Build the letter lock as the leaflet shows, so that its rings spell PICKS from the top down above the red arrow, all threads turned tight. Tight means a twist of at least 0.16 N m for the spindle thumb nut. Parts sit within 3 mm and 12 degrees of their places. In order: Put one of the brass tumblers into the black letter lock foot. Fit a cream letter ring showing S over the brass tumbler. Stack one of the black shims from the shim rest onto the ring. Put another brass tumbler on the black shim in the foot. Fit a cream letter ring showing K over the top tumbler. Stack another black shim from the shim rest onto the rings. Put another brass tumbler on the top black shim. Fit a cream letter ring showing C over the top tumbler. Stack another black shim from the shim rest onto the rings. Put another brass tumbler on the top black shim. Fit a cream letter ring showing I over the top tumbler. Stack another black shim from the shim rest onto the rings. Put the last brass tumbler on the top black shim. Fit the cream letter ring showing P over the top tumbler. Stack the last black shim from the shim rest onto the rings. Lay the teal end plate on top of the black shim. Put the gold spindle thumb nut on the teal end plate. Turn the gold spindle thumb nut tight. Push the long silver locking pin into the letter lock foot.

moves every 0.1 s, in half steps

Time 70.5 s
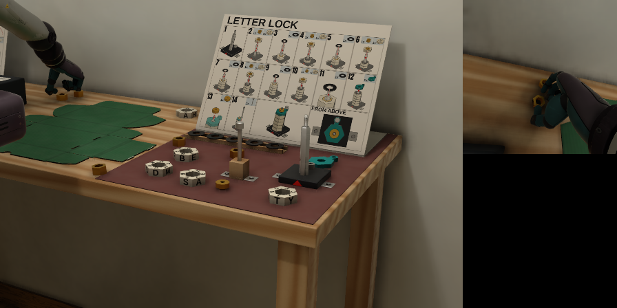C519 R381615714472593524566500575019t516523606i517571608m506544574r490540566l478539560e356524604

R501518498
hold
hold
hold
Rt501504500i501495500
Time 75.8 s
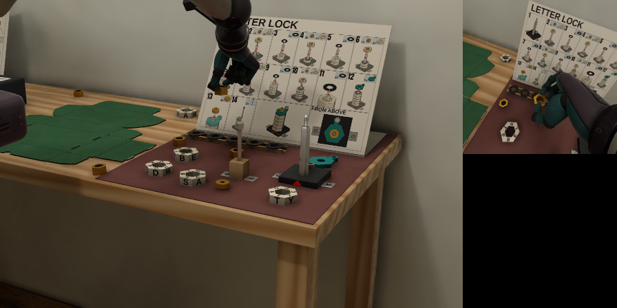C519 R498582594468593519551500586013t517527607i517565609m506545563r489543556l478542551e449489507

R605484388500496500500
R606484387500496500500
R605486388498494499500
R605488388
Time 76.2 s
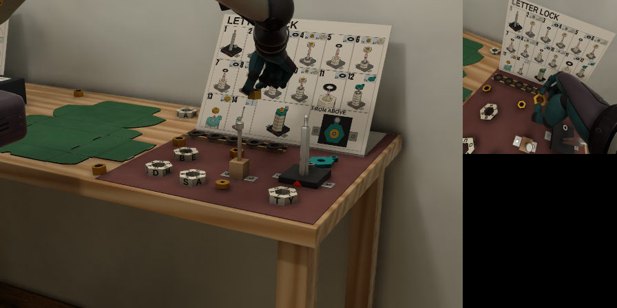C519 R515580577467593519549500587013t517527607i517565609m506545563r489543556l478542551e452495502

R604490390500494500500
R595494398
R585498409500496500500
R565504430
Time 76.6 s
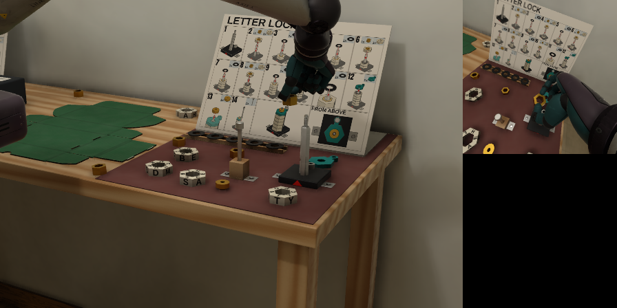C519 R531579560467593518547500588013t517527607i517565609m506545563r489543556l478542551e457506500

R545508450
R524508473
hold
R502500494
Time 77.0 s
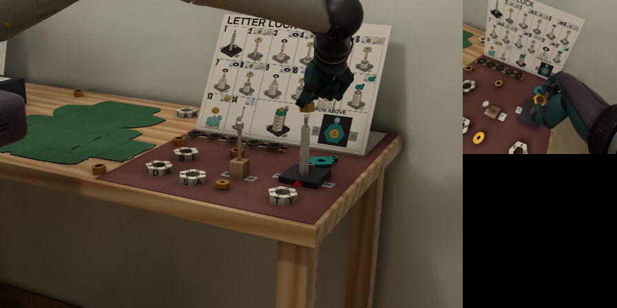C519 R537580554466593517546500589013t517527607i517565609m506545563r489543556l478542551e460512501

hold
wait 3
R496498501
R493498502
hold
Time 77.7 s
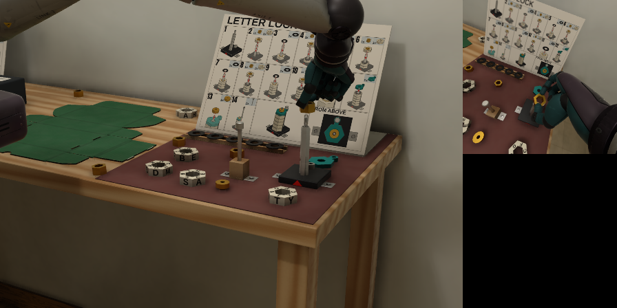C519 R537580554466593517546500589013t517527607i517565609m506545563r489543556l478542551e460512501

R496498501
hold
hold
R498514499
R499530497501500503500
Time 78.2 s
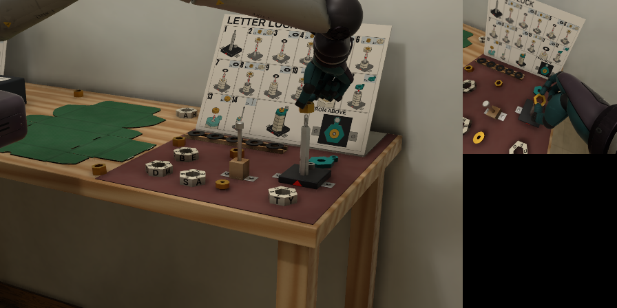C519 R537581554467593517546500589013t517527607i517565609m506545563r489543556l478542551e460512501

R499540497
R499542497
R498538499
R496540499
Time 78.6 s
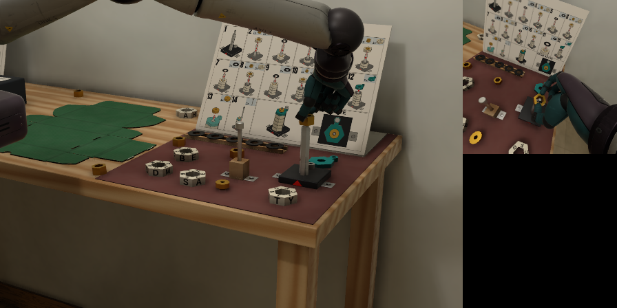C519 R537587554465592518546500589013t517527607i517565609m506545563r489543556l478542551e462516501

R496548499
R497562501
R497572501t500509495
R497576501
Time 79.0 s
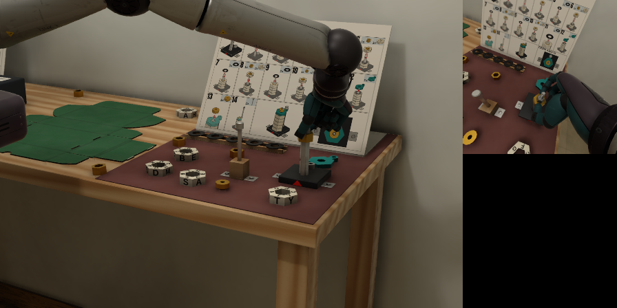C519 R537596554465592518546501589013t517527607i517565609m506545563r489543556l478542551e463521501

R497578501t500508496i502491496
R498576499t499505497i501494497
R498564499t499504498i501494498
R497548501t500503498i501496498
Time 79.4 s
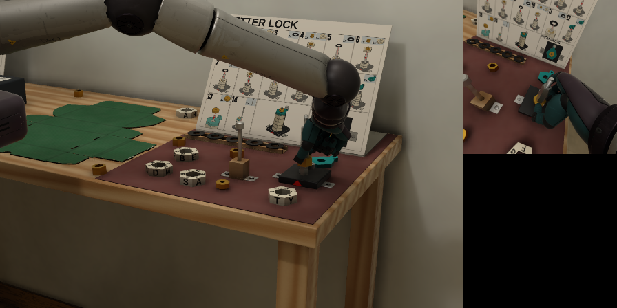C519 R537608554465592518546500589013t517527607i517565609m506545563r489543556l478542551e465528501

R497528501t500501499i500498499
R497514501t500499500i500501500
Rt500496501i500503500
Rt500494500i500506500
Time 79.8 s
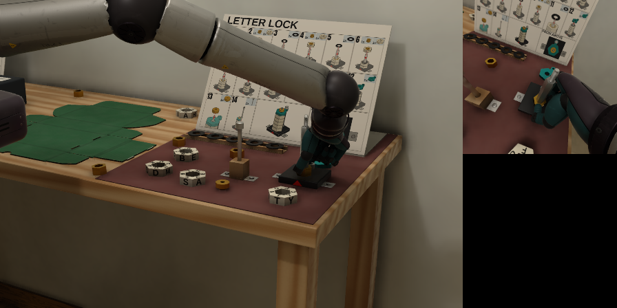C519 R537612554465592518546500589015t517526607i518566609m506545563r489543556l478542551e466530502

Ri499506500m500499505r500498504l501498503
Rt500499499i499504499m500499506r500499503l500499503
Ri500501499m500500506r500498506l500499504
Ri500500499m500500506r500499503
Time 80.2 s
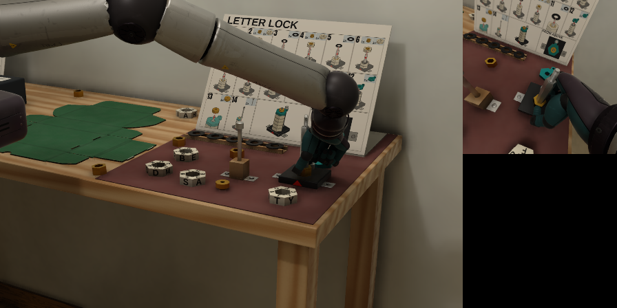C519 R537612554465592518546500589021t517522607i517571608m506544568r490542560l478541554e466530502

Rm500500505r500500502l501498504
Rm500499504r500500502
Rl501499503
Rm500500501r500500502
Rr500500502
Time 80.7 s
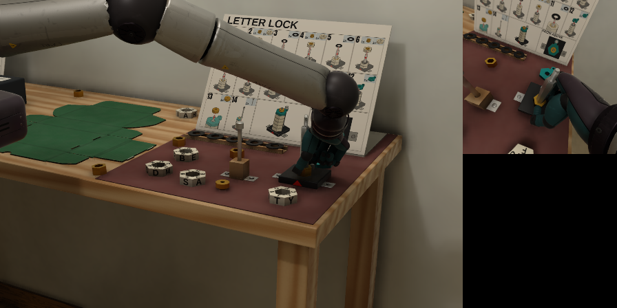C519 R537612554465592518546500589020t517523607i517571607m506544574r490541565l479539559e466530502

hold
R498496499
R498482499r500499501
R498464499
R498436499
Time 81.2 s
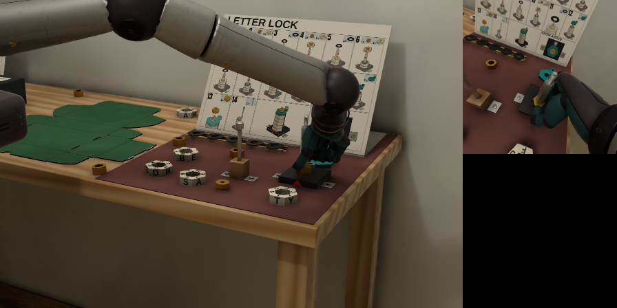C519 R537609554465592518546500589020t517523607i517571607m506544574r490540566l479539559e465529501

R496412499t499495500i499506500
R496386499t498490504i498510504
R496370499
R490360499
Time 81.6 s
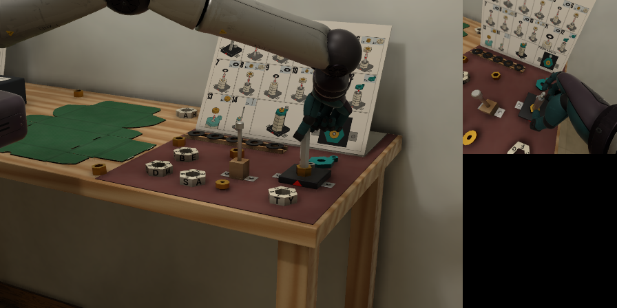C519 R537592554466592518546500589034t515514610i515581611m506544574r490540566l479539559e463519501

R479364499
R444390495
R406426490500500500500
R376468486
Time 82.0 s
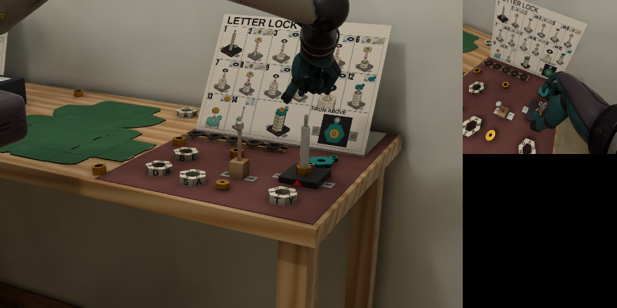C519 R528576553466592518546500589035t515513610i515581611m506544574r490540566l479539559e456505498

R361498485
R359524486500502500500
R360542487
R367558487e439464449
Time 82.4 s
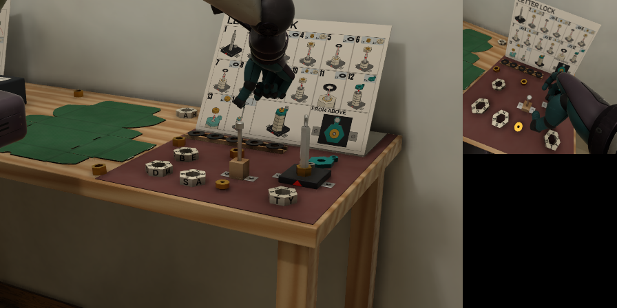C519 R507580551466592518547500588035t515513610i515581611m506544574r490540566l479539559e443491489

R373570487501500498500
R383586489
R395596491e487506470
R415604494e505522479
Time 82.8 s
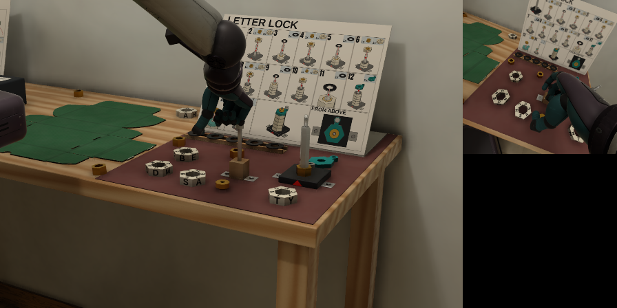C519 R489593549467593518547499588035t515513610i515581611m506544574r490540566l479539559e437489482

R438602495
R461588497
R477568498
R489542500
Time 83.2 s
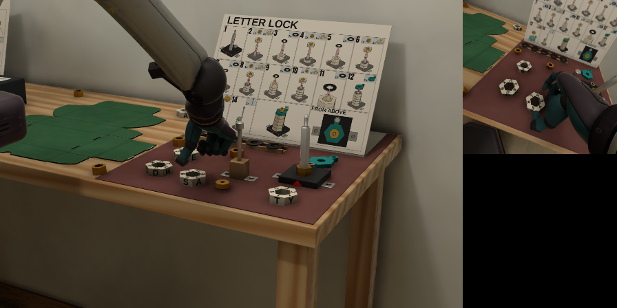C519 R483607549467593518547499588035t515513610i515581611m506544574r490540566l479539559e440495479

hold
R497508501
hold
hold
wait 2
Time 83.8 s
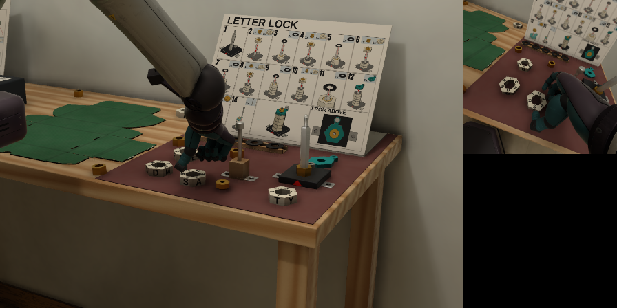C519 R483609549467593518547500588035t515513610i515581611m506544574r490540566l479539559e441497479

R499512510498502499500
R498526518
R498536518
R498538512500500500500
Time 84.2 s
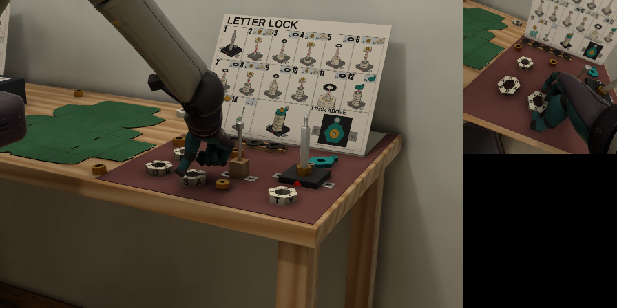C519 R483612551467593518548500588035t515513610i515581611m506544574r490540566l479539559e443499479

R499530504
R499520502
hold
hold
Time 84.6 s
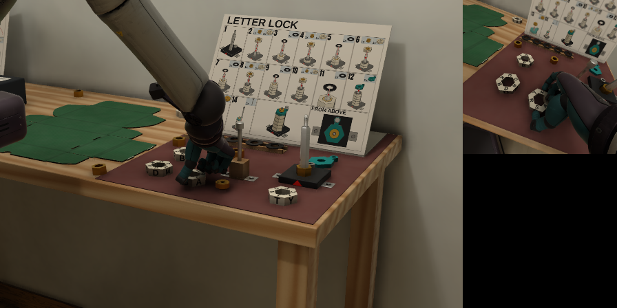C519 R483616551467593518548500588035t515513610i515581611m506544574r490540566l479539559e445503479

hold
Rt501505496i501495496
hold
Ri501496497
Rt500503500i500498500
Rt500511499i501489498m500500497r500500498l500501498
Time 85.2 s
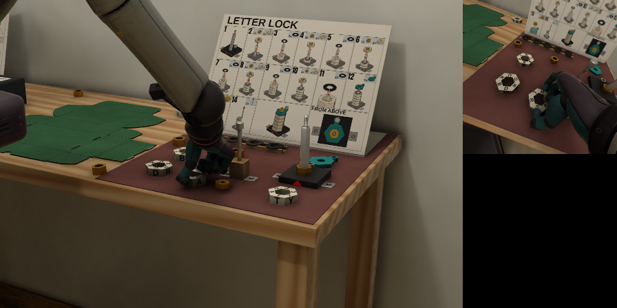C519 R483616551467593518548500588029t516517607i516577608m506544574r490540566l479539559e446503479

Rt501519496i503482494r500500497l501500497
Rt501516497i502485495m500500497r500500497l501501497
Rt502516495i503485494m500500497r500500497l501501498
Rt501514495i502487495m500500497r500500497l501501498
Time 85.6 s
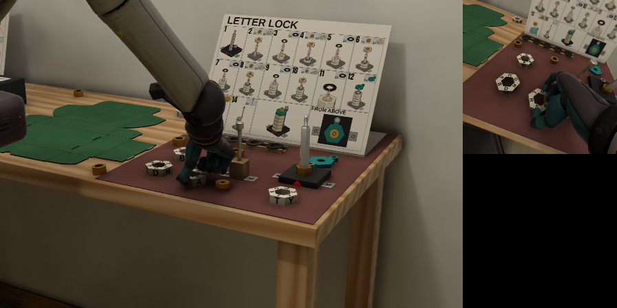C519 R483616551467593518548500588027t516518608i516576608m506544570r490540562l479540556e445502479

Rt501512496i502488496m500500497l500500498
Rt500511496i501489496m500500497r500501497l500500498
Rt500510497i501490497m500500497l500500498
Rt500509497i501491497m500500497r500501497l500501498
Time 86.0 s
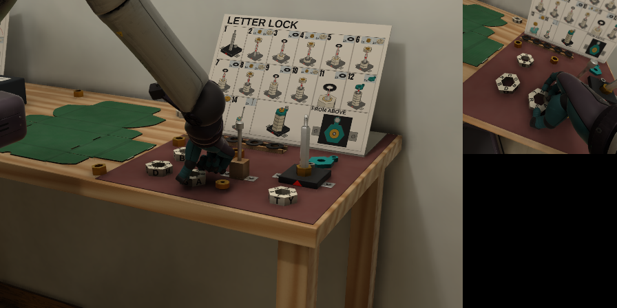C519 R483616551467593518548500588027t516518607i516576608m506544566r490541559l479540553e446503479

Rm500500497l500501498
Rm500501498r500501498
R497500501m500501498l500501499
Rr500501499
Rr500502499
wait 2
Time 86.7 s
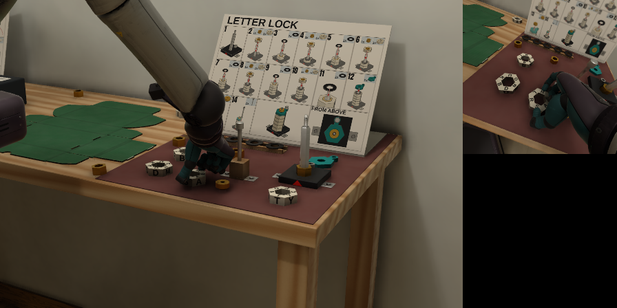C519 R483616551467593518548500588028t516518607i516576608m506545563r490543556l478542551e445503479

R499494502
R497482501
R497458501
R500432500
